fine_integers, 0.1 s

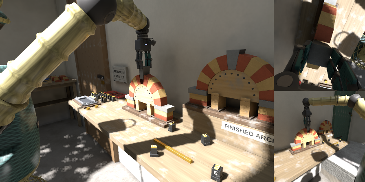R 790 -13 1159, 0 0 -100, -99 -13 0, 48. Camera 296 -892 1246, 43 87 -23, 89 -46 -7
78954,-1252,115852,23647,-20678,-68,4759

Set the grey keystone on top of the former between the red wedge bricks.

78930,-1322,113934,23644,-20685,-82,3570
